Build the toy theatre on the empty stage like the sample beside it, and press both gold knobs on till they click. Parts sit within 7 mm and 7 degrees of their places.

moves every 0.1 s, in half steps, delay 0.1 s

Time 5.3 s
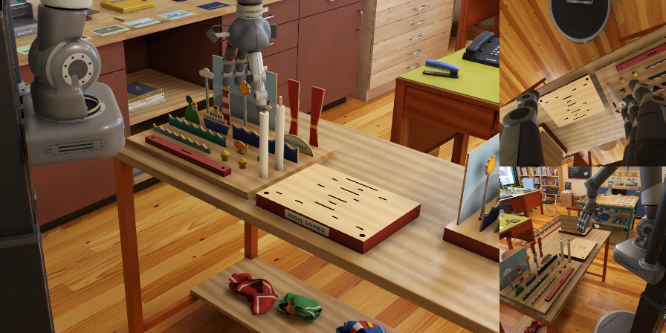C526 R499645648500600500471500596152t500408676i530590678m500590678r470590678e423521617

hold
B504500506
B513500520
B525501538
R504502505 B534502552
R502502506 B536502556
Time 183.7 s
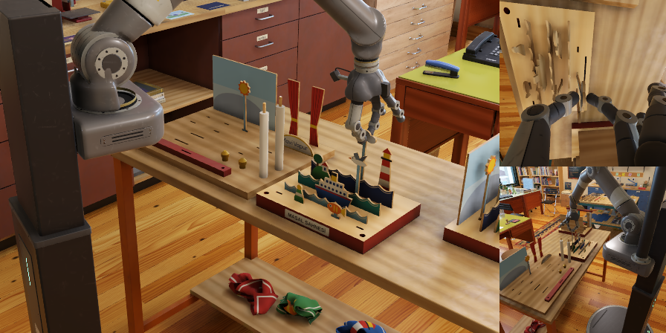C526 R573680664508599508568489572012t500481676i530615665m500516678r470613666e489552646

R496470502i500503497r500505496
R489476511i500505496
R477484522i500503497
R460482540i500504497r500503498
R448476553t500499500m500501500
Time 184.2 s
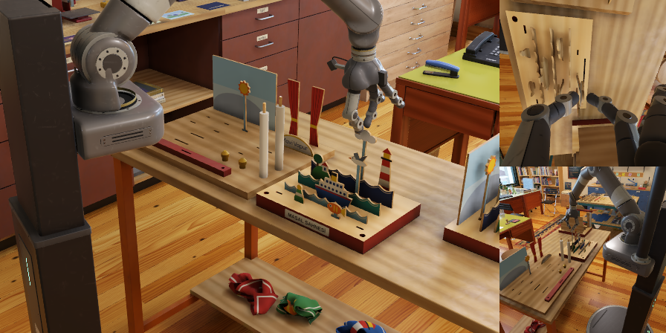C526 R571673665508599508568489572012t500481676i530623659m500517678r470622659e484548646

R438472564r500502498
R429474570
R428474573
R429476574
R430478578
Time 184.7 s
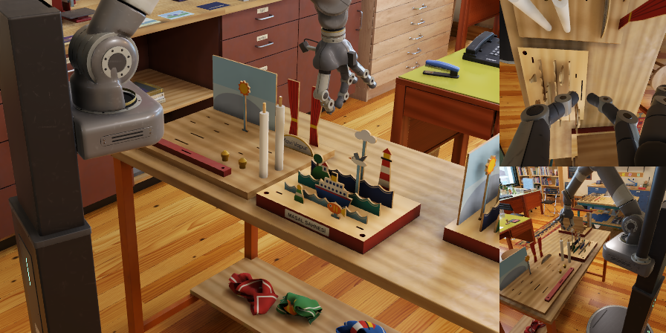C526 R552666684508599508568488572014t500480676i530624658m500518678r470625657e471539651

R433480579
R434486581e457492528
R436490587e461496531
R441498589e471502534
R446504589502500499500e476508536
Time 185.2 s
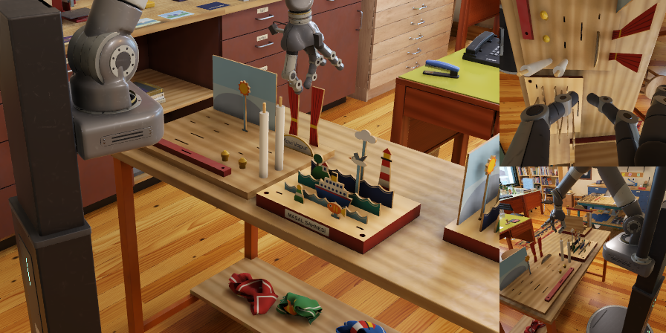C526 R533661706508599508568489572014t500480676i530624658m500518678r470625657e458536658

R446512589e476514538
R444514590e480518541
R444516590e481520544
R446518589e480524545
R448520588
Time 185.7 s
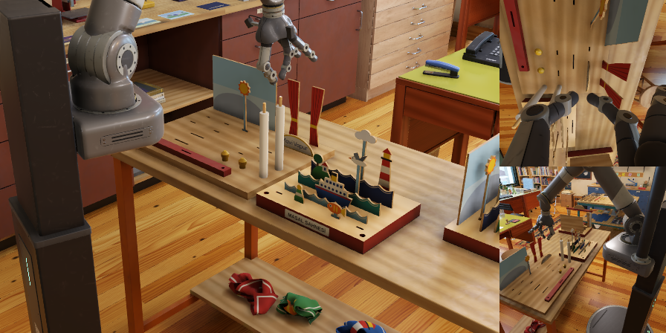C526 R517664731508599508568488572014t500480676i530624658m500518678r470625657e452540670

R448518588
R446518589
R447518587
R453516575
R462514561
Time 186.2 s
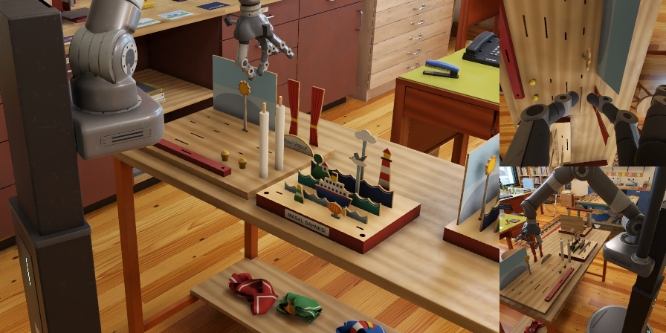C526 R502669756508599508568488572014t500480676i530624658m500518678r470625657e446549683

R473512545
R481510532
R490510517
R498510505
hold
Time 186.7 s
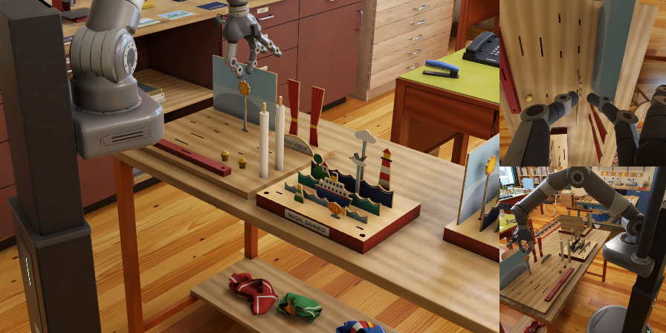C526 R495673767509599508568488572014t500480676i530624658m500518678r470625657e443555689

R501502497
hold
hold
R499508498
R497520499
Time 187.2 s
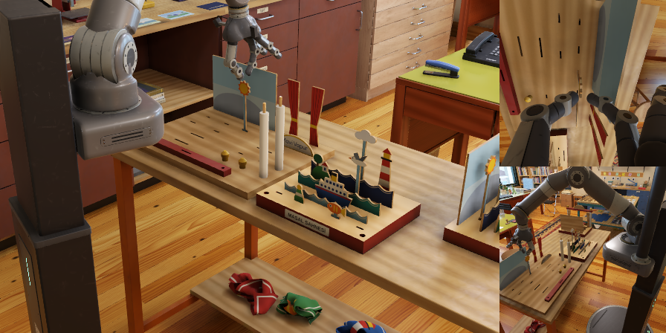C526 R495674767509599509568488572014t500480676i530624658m500518678r470625657e444555689

R497532499
R500538500
R502530499
R502518499
R500508500
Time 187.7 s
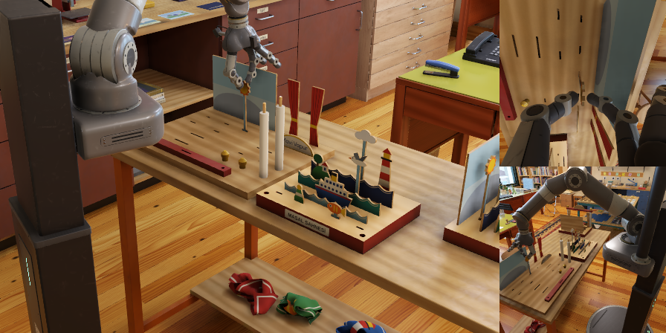C526 R495681767508599508568488572014t500480676i530624658m500518678r470625657e445558692

hold
hold
Rt500505500m500496500
Rm500495500
Rt500506500
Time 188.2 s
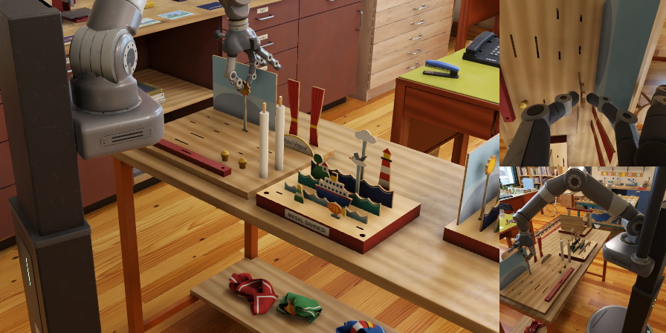C526 R495683767509599509568488572010t500482676i530624658m500516678r470625657e445559692

Rt500506500m500495500
Rt500506500m500495500
Rt500501500m500499500
Rt500511495i500499501m500483492r500497503
Rt500522488i500495504m500466480r500493506
R499498498t500530482i500492507m500456470r500493506
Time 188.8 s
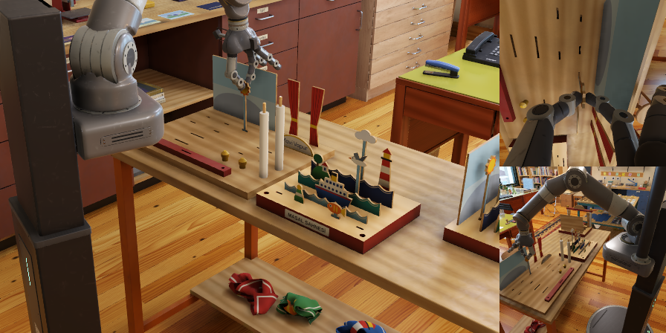C526 R495683767509599509568488572002t500487677i530624658m500512679r470625657e445559692

R499492498i500492507r500492506
R500486500i500492506r500492506
R500478500i500492506r500492506
R500472500m500456471r500492505
R500478500i500499501r500492505
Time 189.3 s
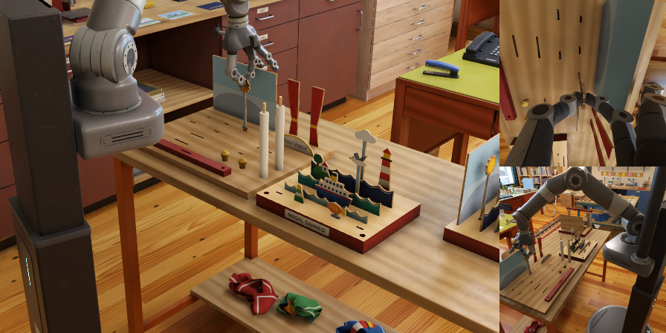C526 R495681767509599509568488572000t500490675i530611668m500511677r470613666e444557691

R500486500i500499500r500493504
Rr500492504
Ri500499501
Ri500495503r500494503
Rr500494503
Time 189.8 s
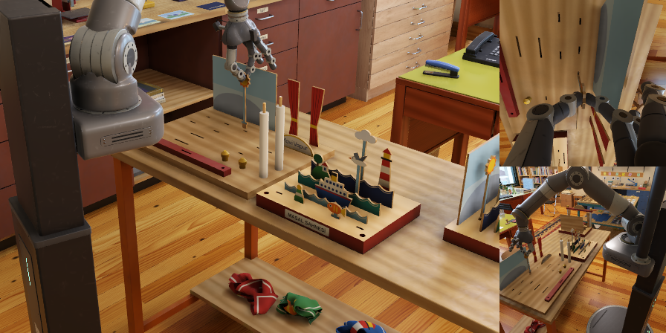C526 R495676767509599509568488572000t500490675i530608670m500511677r470600674e444556690

R501498497i500498501
R508492493i500498501
R519484484
R538474465
R552466448i500498501
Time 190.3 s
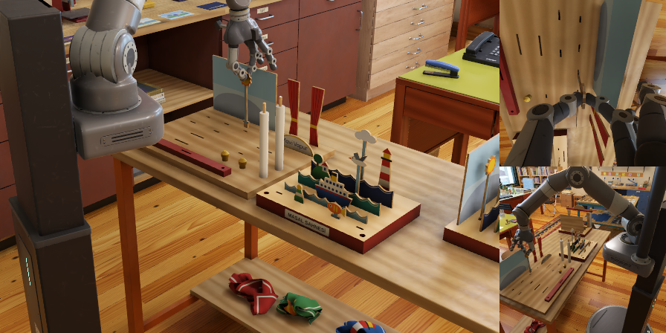C526 R497675766509599509568488572000t500490675i530603673m500511677r470595676e445555689

R564460435
R570460428e524470462
R571464426i500498501e524474462
R570468424e527476461
R570476417e529480460
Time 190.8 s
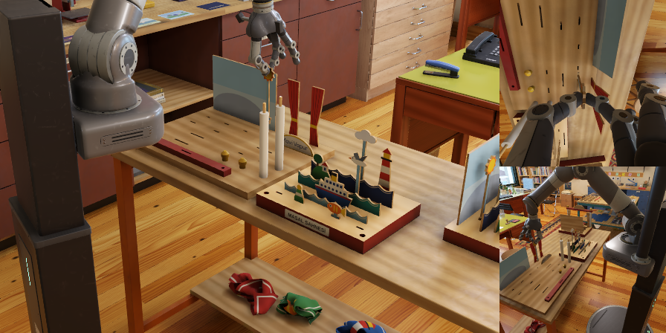C526 R514665748509599509568488572000t500490675i530601674m500511677r470595676e451546678

R566488413498500501500e530484462
R560500409e529488465
R554510405496500502500
R551514403
R551516403
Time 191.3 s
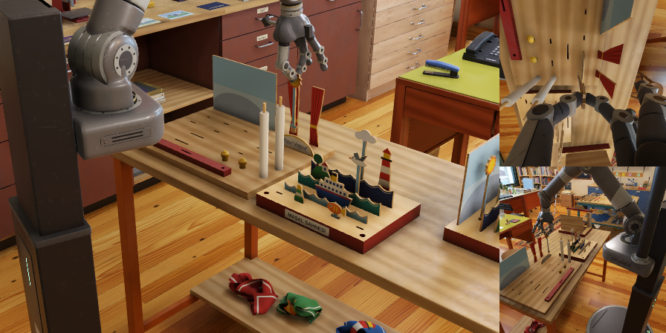C526 R531662726508599508568489572000t500490675i530600675m500511677r470595676e459542667

R551518403
R551516403
R549516404
R548516407
R545516415
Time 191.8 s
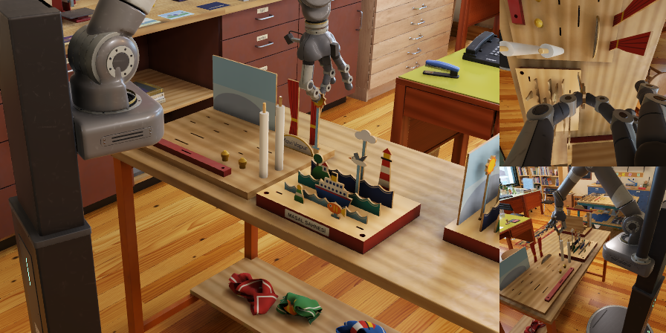C526 R546667697508599508568489572000t500490675i530600675m500511677r470595676e468541657

R540516428
R527512446
R519510462
R510512481
R504514494
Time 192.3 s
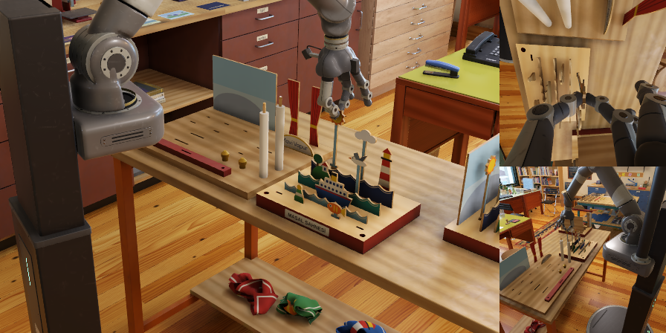C526 R556671679507599508568489572000t500490675i530600675m500511677r470595676e476542650

R500510500
R500504500
hold
hold
R498504501
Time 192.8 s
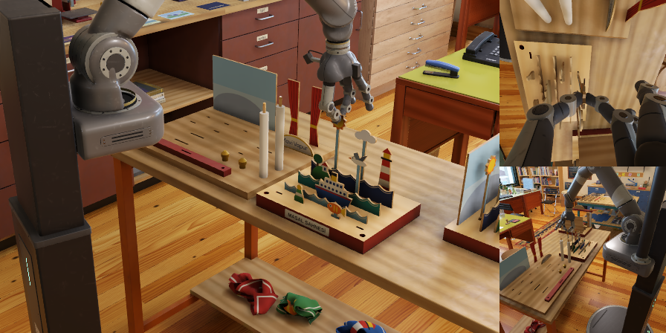C526 R557673678508599507568489572000t500490675i530600675m500511677r470595676e477543650

R498506501
R498514501
R500522500
R500524500
R500522500e508510510
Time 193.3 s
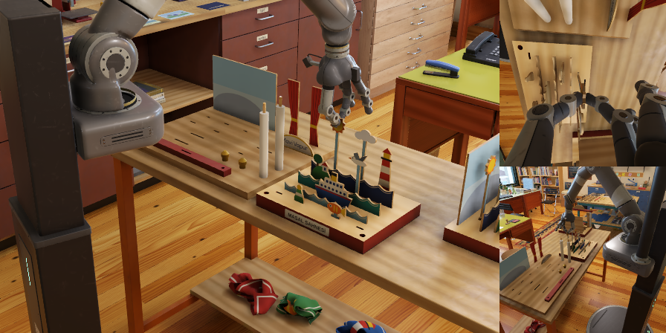C526 R556676678508599507568490572000t500490675i530600675m500511677r470595676e478545651

R500516500e506508509
R500508500e503504503
hold
hold
Rt500515493m500475488
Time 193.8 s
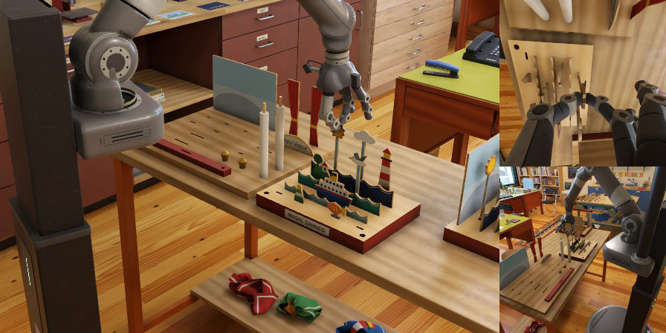C526 R556680678508599507568489572000t500490675i530600675m500511677r470595676e479546652

Rt500499500m500499500
Rt500498500m500501500
Rt500498500m500502500
Rt500497499m500503499
Rt500497500m500503500
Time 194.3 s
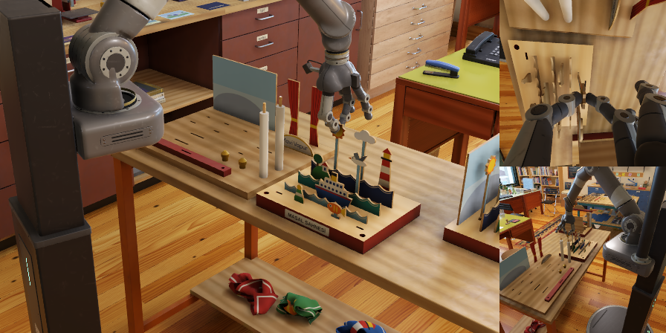C526 R556680678508599507568489572003t500487675i530600675m500513678r470595676e479546652

Rt500497500m500503500
R500500500t500497500i500509494m500501500r500511494
R500494500t500497500i500515491m500501500r500517491
R501484502i500516490r500520488
R501472502t500498501i500514490r500516489
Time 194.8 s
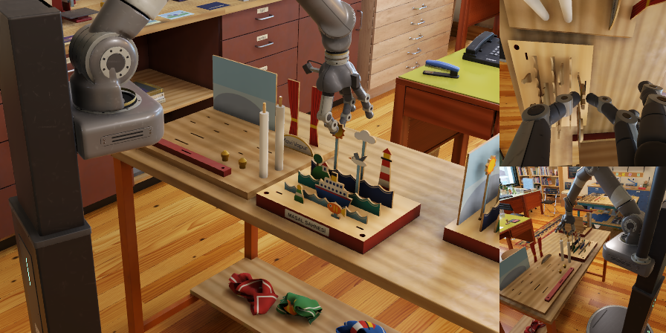C526 R556679678508599507568489572010t500483675i530607670m500516678r470604672e479546652

R499460503r500513490
R491448506501506502500t500490501i500506495m500509501r500509493
R477436514501516502500t500488500i500505495m500512500r500505495
R462434522499526503500r500502498
R447438528499532503500i500503497r500501499
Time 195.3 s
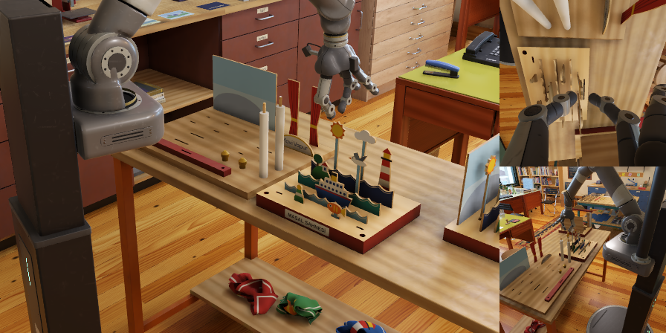C526 R554667680508599508572489568024t500475676i530622660m500523678r470624658e472540651

R442446532500534504500i500505496
R441456535498536505500r500505496
R442472537498536505500
R440490538497534503500i500501499r500502498
R442504537497534503500
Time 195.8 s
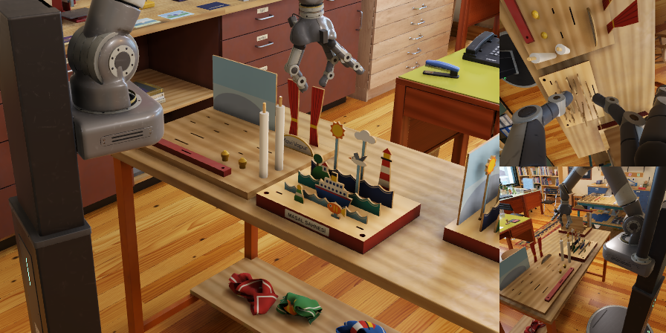C526 R538654689507600504591492540035t500470676i530625657m500528678r470624657e457532653

R442516539499536503500
R448530536499534503500
R453542532499530503500
R463548526498524501500
R477548518500514500500e496516532
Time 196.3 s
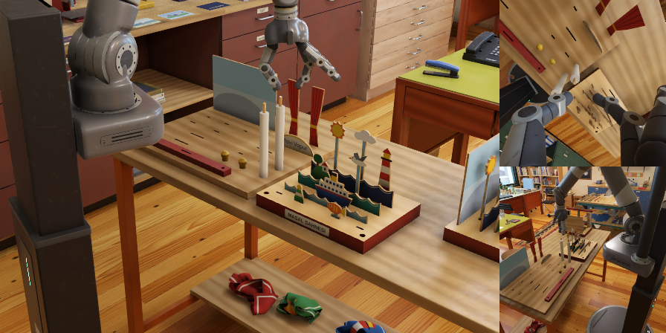C526 R524658698506600501599494512035t500470676i530625657m500528678r470625657e450532659

R489538509
R496524502
R500514500
hold
hold
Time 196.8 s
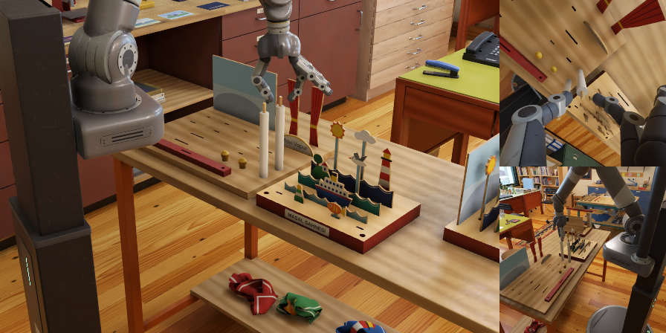C526 R520669701506600500600494503035t500470676i530625657m500528678r470625657e450536664

hold
hold
hold
R499508498
R497520499
R497536499
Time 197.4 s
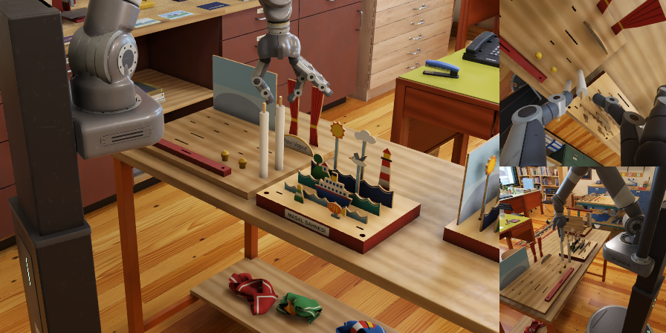C526 R520669701506600500600494503035t500470676i530625657m500528678r470625657e450536665

R500548500
R502550499
R500542500
R500528500
R500516500
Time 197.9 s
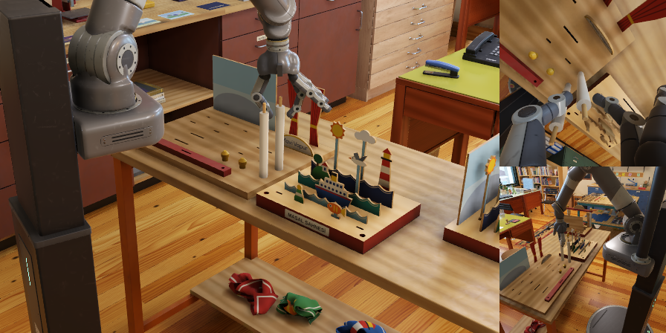C526 R520680701505600500600495503035t500470676i530625657m500528678r470625657e455541669

R500508500
hold
hold
Rt500504500m500497500
Rt500505500m500496500
Rm500496500
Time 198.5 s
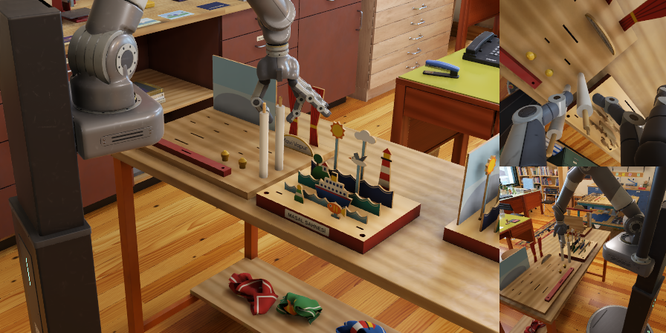C526 R520683701505600500600495503033t500471676i530625657m500527678r470625657e456542670

Rt500505500m500496500
Rt500505500m500496500
Rm500496500
Rt500504500m500496500
Rt500504499i500499501m500493498r500499501
Rt500516494i500495504m500476490r500495505
Rt500526487i500493506m500460478r500493506
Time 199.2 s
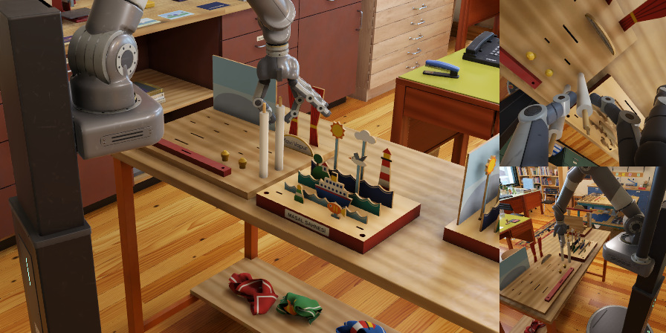C526 R520683701506600500600494503020t500478676i530625657m500521678r470625657e456542670

R500498500t500530485i500493506m500457475r500492507
R499492498t500530485i500492506m500456475r500491507
R499486498i500492506r500493505
R500478500i500492506r500494504
R500472500i500492505r500495503
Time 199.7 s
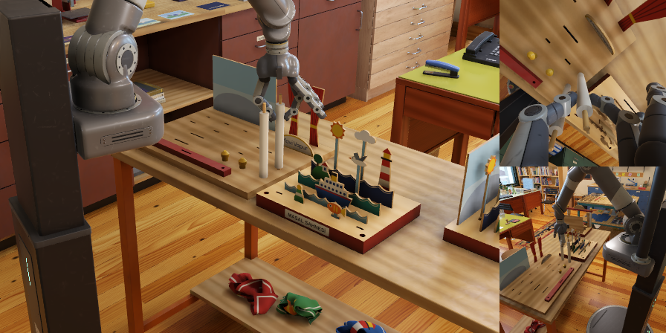C526 R519681701506600500600494503016t500480675i530613667m500519677r470611668e455541670

R500478500i500492505r500495503
R500486500r500494503
R500494500i500494503r500494503
R500498500i500495503r500494503
Ri500495502r500494503
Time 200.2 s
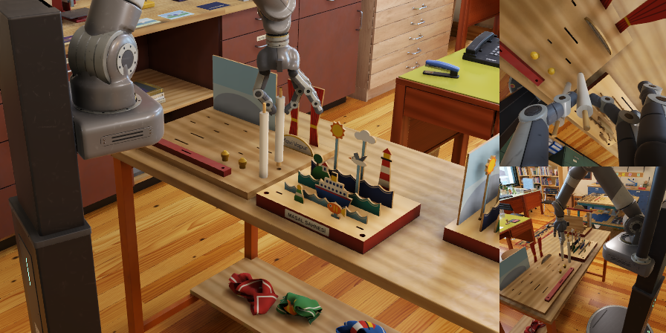C526 R520677701506600500600494503016t500480675i530602673m500520677r470602673e453539668

Ri500496502r500494503
R500498500
R503488497i500496501r500497501
R508476493
R516456481
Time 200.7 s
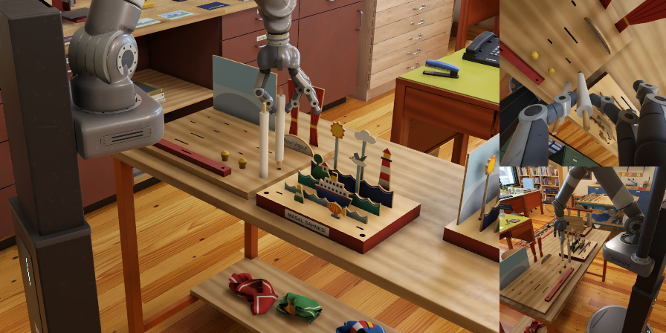C526 R520675700506600500600494503016t500480675i530596676m500520677r470595676e453538667

R524440464
R532440441
R535446423
R535456412
R533464407
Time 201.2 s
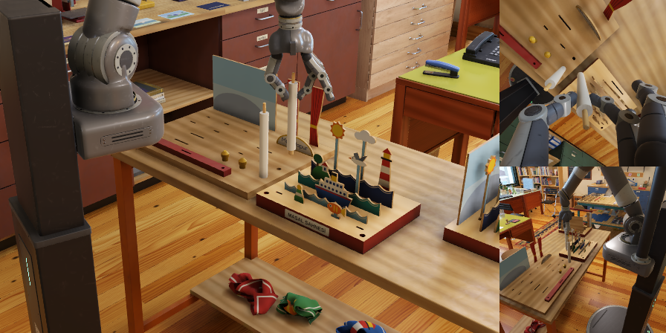C526 R527662688506600501600494503016t500480675i530594676m500520677r470595676e452532657

R532470405
R534472404
R536472403
R536476403
R537484405
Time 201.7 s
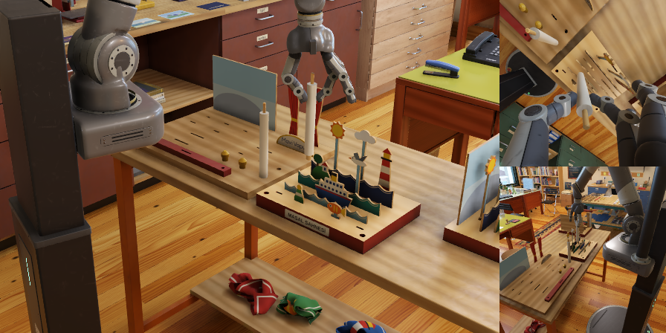C526 R538652659506600501600494503016t500480675i530595676m500520677r470595676e453528644

R539494404e524506486
R543506405
R545516408
R547528409
R547538414
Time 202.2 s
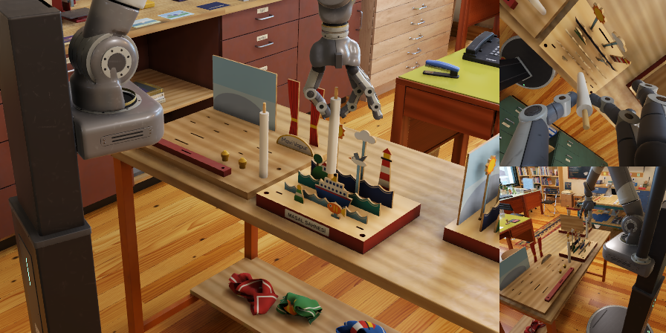C526 R550654633505600501600495503016t500480675i530595676m500520677r470595676e462530639

R544546417499500498500
R544548424
R539548432
R533544443
R524534458
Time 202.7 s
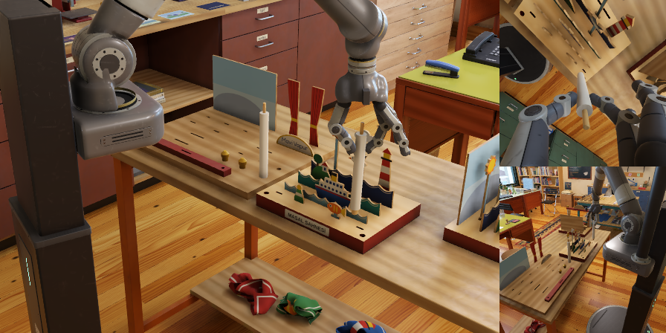C526 R562667612505600501600495503016t500480675i530595676m500520677r470595676e479539634

R517526472
R510520487
R503516497
R500510500
hold
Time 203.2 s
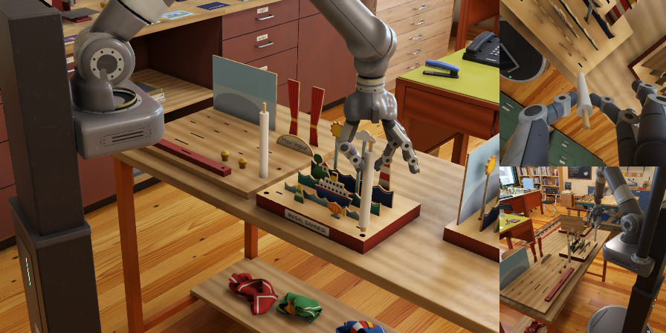C526 R565673606506600500600494503016t500480675i530595676m500520677r470595676e486544631

hold
R500500500
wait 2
R497502499
R497506497
R499512498
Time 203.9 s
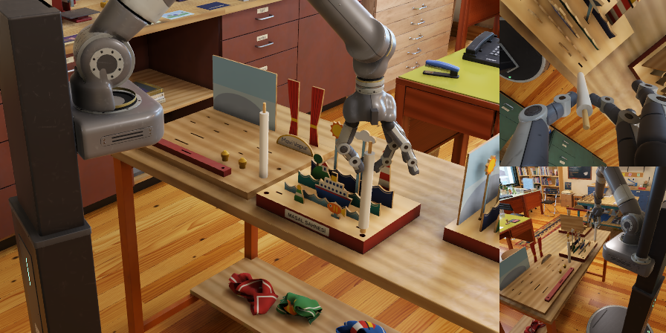C526 R565674606506600500600494503016t500480675i530595676m500520677r470595676e487545631

R500520500
R500522500
R500520500
R500514500
R500508500
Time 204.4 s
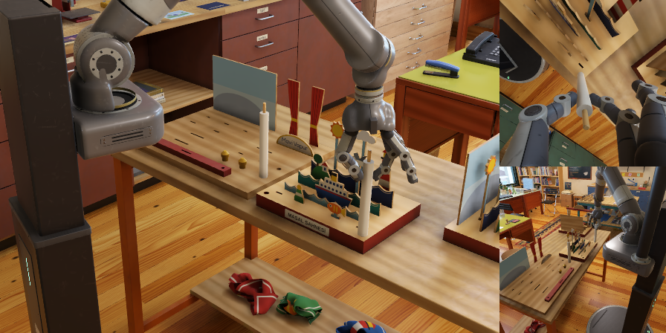C526 R565679606506600500600494503016t500480675i530595676m500520677r470595676e489547631

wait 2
Rt500515494m500476490
Rt500501500m500499500
Rt500499500m500501500
Rt500497500m500502500
Rt500496500m500502500
Rt500494500i500509496m500504500r500508496
Rt500494500i500516492m500504500r500519490
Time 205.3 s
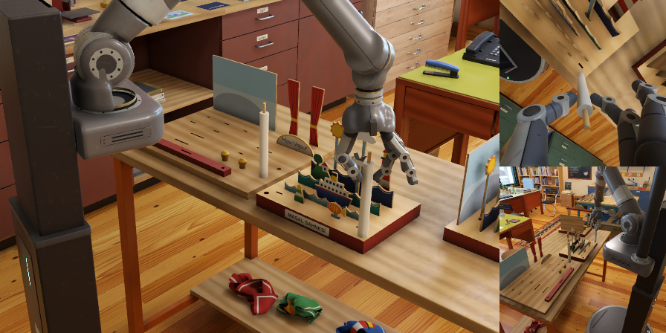C526 R565680606506600500600494503023t500477675i530595676m500523678r470595676e489547631

Ri500521488r500520488
Ri500518488r500516489
Ri500514490r500512491
R501494502i500508493r500509493
R501482502i500505496
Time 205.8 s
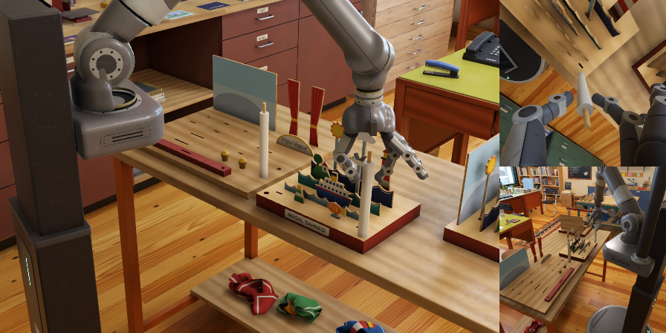C526 R565680606506600500600494503032t500471675i530617663m500527678r470617663e489547631

R500466500r500502498
R500452500
R501448502r500501499
R500452506r500503497
R496454521500496500500t500498500m500502500
